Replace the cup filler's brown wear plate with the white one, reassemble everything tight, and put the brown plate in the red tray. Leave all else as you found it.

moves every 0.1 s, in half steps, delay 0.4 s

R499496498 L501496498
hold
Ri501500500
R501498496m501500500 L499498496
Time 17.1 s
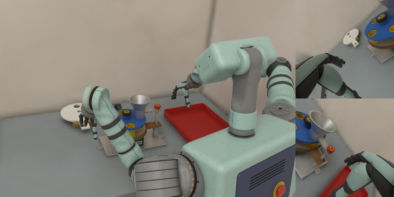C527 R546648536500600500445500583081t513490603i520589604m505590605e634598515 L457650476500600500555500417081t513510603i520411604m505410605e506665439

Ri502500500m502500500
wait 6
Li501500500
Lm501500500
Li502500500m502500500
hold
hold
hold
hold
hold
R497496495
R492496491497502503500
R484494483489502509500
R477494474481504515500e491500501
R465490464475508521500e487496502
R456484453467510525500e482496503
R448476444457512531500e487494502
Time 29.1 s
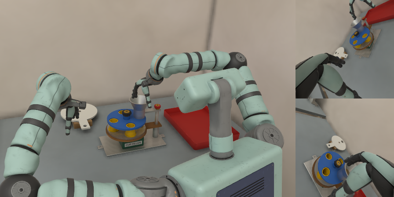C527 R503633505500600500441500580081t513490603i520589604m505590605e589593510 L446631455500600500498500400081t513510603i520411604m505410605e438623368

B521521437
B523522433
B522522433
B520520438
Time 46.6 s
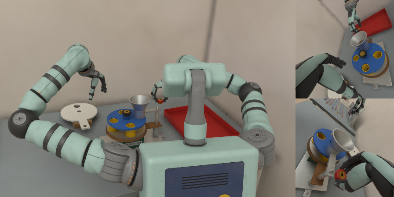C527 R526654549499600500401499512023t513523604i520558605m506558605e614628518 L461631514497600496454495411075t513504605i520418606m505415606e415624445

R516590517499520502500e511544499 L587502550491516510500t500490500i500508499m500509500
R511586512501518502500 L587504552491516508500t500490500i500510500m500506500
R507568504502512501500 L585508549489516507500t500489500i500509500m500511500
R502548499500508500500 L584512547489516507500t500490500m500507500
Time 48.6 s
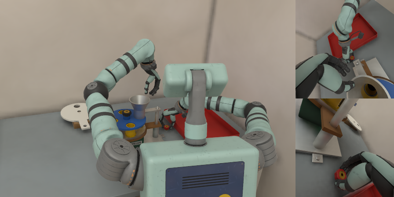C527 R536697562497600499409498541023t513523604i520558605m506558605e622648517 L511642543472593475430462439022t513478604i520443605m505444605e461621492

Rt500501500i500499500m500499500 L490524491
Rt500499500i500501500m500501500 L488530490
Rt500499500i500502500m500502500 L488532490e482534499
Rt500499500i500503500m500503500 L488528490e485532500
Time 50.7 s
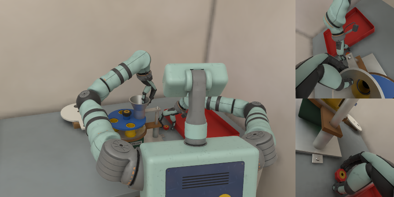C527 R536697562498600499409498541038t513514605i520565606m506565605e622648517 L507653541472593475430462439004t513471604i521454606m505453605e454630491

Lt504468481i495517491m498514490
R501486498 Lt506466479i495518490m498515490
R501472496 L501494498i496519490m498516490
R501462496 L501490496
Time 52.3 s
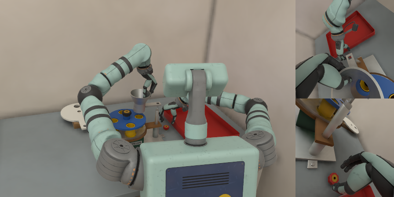C527 R536689562497600499409498541038t513514605i520565606m506565605e622644518 L508646541472593475430462439000t513466603i520458605m506457604e456625491

hold
hold
hold
R499476496500508500500i500501500 L489474496500494500500
R495450494500518500500t500499500m500501500 L472452496500488500500
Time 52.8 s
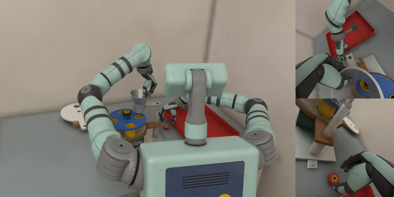C527 R536689562497600499409498541038t513514605i520565606m506565605e622644518 L507646541472593475430462439000t513466603i520458605m506457604e455625491

R491428489501526498500 L442450491501484498500
R484416485501530498500t500498500i500502500m500502500 L412462486501482498500
R472412481500532500500 L396480485500480500500
R464414474500534500500t500498500m500502500 L391498486500480500500
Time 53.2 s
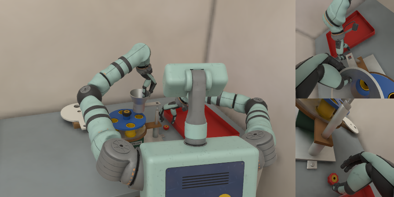C527 R536687562497600499410498543038t513514605i520565606m506565605e622643518 L506644541472593475431462438000t513466603i520458605m506457604e455623490

R459420471501536498500 L391510486500478500500e442522463
R452426466501534498500i500501500 L396514485500478500500
R447432461500534500500t500499500 L396518485500480500500
R442438457500534500500t500498500i500502500m500501500 L398522485498480499500
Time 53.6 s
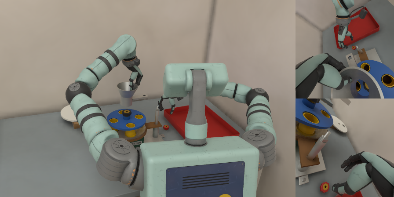C527 R532671559498600500421498562042t512512605i520566606m506567605e620631517 L490637539477593472440463429000t513466603i520458605m506457604e445619483

R437446453500534500500 L400526486498480499500
R435454453500536500500i500502500m500502500 L399530488500480500500
R431462452500536500500 L402532487500480500500
R428468449500534500500t500499500m500502500 L402536487500480500500
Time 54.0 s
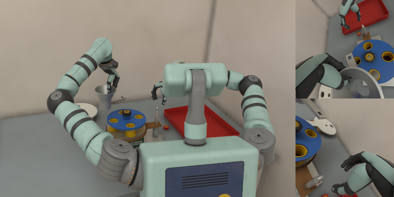C527 R520653552499600500443499582044t512511605i520568606m506568605e605613516 L463641536483593468453464419000t513466603i520458605m506457604e429624471

R428480447500534500500i500501500 L405538488500480500500
R430494449500534500500t500498500i500501500 L408540486500480500500
R436514455500532500500 L408544486499480502500
R449532461500530500500 L410546487499480502500
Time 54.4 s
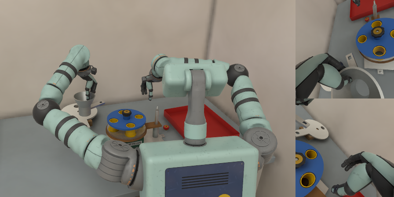C527 R507645543499600500463499593047t512510605i520569606m506569605e591604511 L444648533489593466464464414000t513466603i520458605m506457604e423628464

R472540477500520500500 L414552488500478500500
R492536491502510501500 L417558489500478500500
R502520499 L428564490500480500500
L438568491500482500500
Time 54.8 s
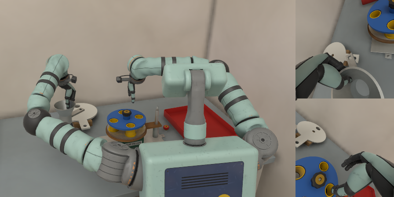C527 R491645532500600500488500599049t512508605i520570606m506570605e569599502 L422658531495593464478464409000t513466603i520458605m505457604e418632457

R505498497 L459562492501486502500
L481550494501490502500
L497538497500494500500
L504528499
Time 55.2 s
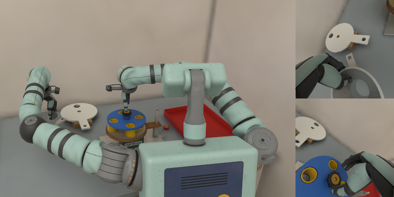C527 R487652530500600501499499600050t512508605i520570606m506570605e563601499 L402674529503593463494464407000t513466603i520458605m505457604e416639454

L504512499
hold
hold
L502498499
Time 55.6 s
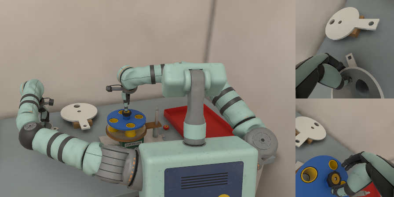C527 R487652530500600501498499600050t512508605i520570606m506570605e563601499 L397684528505593464500464407000t513466603i520458605m505457604e415643453

hold
hold
Lt505468480i494519489m498515491
R504496499
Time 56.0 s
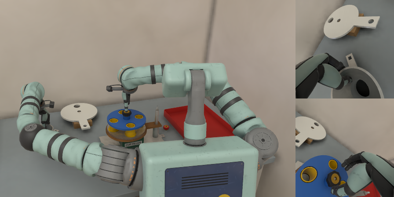C527 R487652530500600501498499600050t512508605i520570606m506570605e563601499 L397686528505593464500464407000t513466603i520458605m505457604e415644453

hold
hold
hold
L503498497t502482493i497509496m499508496
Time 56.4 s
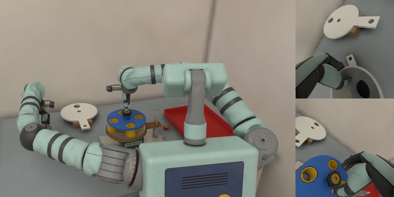C527 R487652530500600501498499600050t512508605i520570606m506570605e563601499 L397686528505593464500464407000t513466603i520458605m505458604e416644453

Lt501500500i500499500m500501500
R503498497 Lt500501500m500499500
Lt500501500i500498500m500498500
L502496499t500501499i500498499m500498499
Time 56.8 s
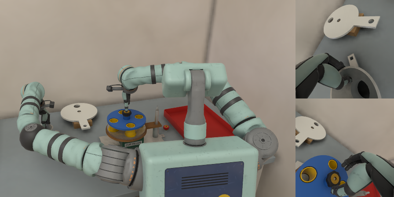C527 R487652530500600501498499600050t512508605i520570606m506570605e563601499 L397686528505593464500464407000t513466603i521458605m505457605e416644453

L502492499t500502499i500497499m500497499
L501480502t500509500i501489500m500491500
L501464509t500511501i500488501m500489501
L502454515t500508501i499491501
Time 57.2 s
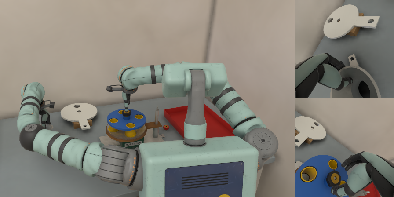C527 R487653530500600501498499600050t512508605i520570606m506570605e563601499 L397687528505593464500464407000t513469604i521456605m505456605e415644453

L501450517
L502456513t500499500
L503464509t500499500
L503478505
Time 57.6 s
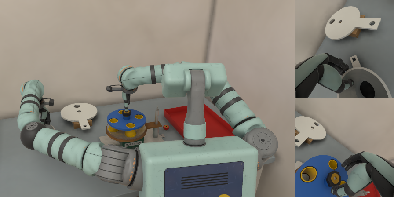C527 R487653530500600501498499600050t512508605i520570606m506570605e563601499 L397683529505593464500464407015t513476604i522447605m506448605e416643455

L502490499
hold
hold
hold
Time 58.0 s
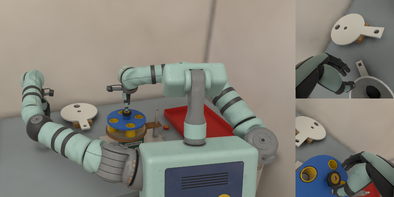C527 R487653530500600501498499600050t512508605i520570606m506570605e563601499 L397674533505593464500464407022t513478604i520444605m505443606e420639461

hold
L505496497
L507494498
hold
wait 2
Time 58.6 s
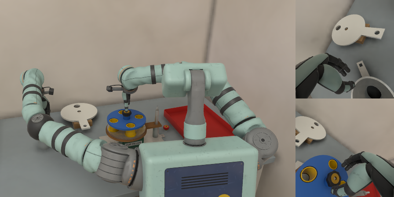C527 R487653530500600501498499600050t512508605i520570606m506570605e563601499 L397674533505593464500464407022t513478604i520444605m505443606e420639461

Lt500501500i500498500m500500499
Lt500508502i499490502m499507495
Lt500519502i497479502m499516481
Lt500527500i494473499m499518469
Lt500525497i494477496m499511467
Li498487497m500505476
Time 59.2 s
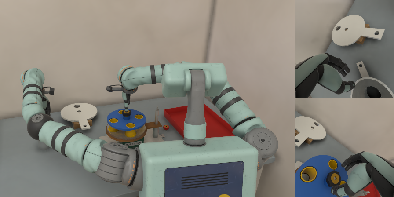C527 R487653530500600501498499600050t512508605i520570606m506570605e563601499 L397674533505593464500464407022t513478604i520443605m505444605e420639461

Li498494498
Li498498499m501501495
Lm501500498
R504504499
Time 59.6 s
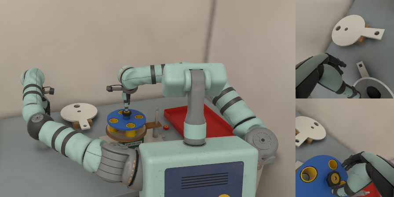C527 R487653530500600501498499600050t512508605i520570606m506570605e563601499 L397674533505593464500464407051t513503605i516417606m504462575e420639461

R506518500
R506526502499500502500
R504526499
R502520499
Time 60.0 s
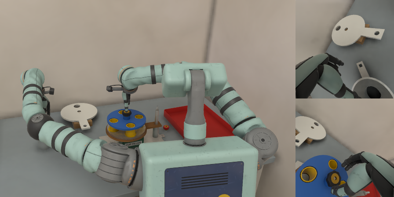C527 R487653530500600501498499600050t512508605i520570606m506570605e563601500 L397674533505593464500464407060t513510603i513411604m505463563e420639461

R501512496 L503496497
R503506497
hold
hold
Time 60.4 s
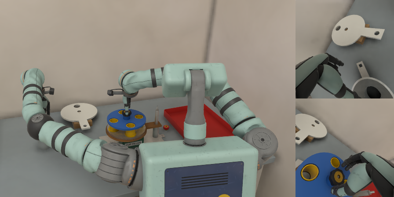C527 R488658530500600501498499600050t512508605i520570606m506570605e563603501 L397674533505593464500464407060t513510603i513412604m505463563e420639461

R502496499t500503500i500498500m500497500
Rt500508500i500492500m500491500
Rt500512500i500488500m500488500
Rt500501500i500498500m500498500
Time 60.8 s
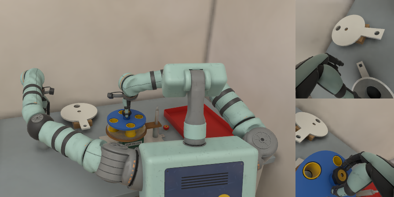C527 R488660530499600500498500600050t512508605i520570606m506570605e563604502 L397674533505593464500464407060t513510603i513412604m505463563e420639461

Rt501515497i499494499m499494498
Rt504534489i498485496m499485494
Rt506548476i497475492m499476490
Rt506546476i497475492m499477490
R502496499500496500500t507548474i497472490m499474489
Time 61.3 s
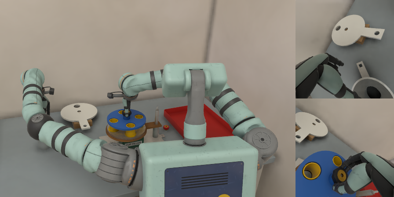C527 R488660530500600500498500600037t512514605i521563606m506563606e563604502 L397674533505593464500464407060t513510603i513412604m505463563e420639461

R502496499500480500500t507547475m499475489e512504510
R502496499500464500500t506544478i497474491m500477490
R502496499500456500500t503539483i497478494m501481493
R502496499500454500500t499532488i497482496m502485495
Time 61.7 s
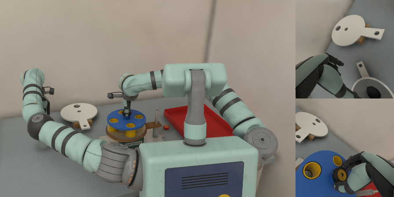C527 R488660530500600500498500600033t512517604i520563605m505562605e563604502 L397673533505593464500464407060t513510603i513412604m505463563e420639461

R501496498500454500500t495525492i499486497m503490497
R499496498500452500500t491521494i499488497m502492497
R499496496499452502500t490517496i500489498m502493498
R499496496499452502500t490516496m502494498
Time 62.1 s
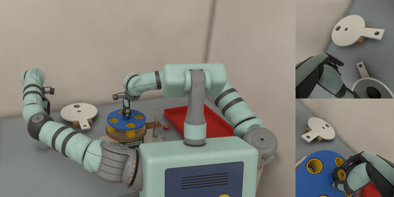C527 R488660530500600500476500597032t518517605i520563605m503559605e569606505 L397674533505593464500464407060t513510603i513412604m505463563e420639461

R501496496500452500500t495521495i499487498m501490497
R505496497500454500500t502531490i498483496m500484494
R504496499500454500500t505535487i497482495m499482493
R504496499499454502500t506535487m499481493
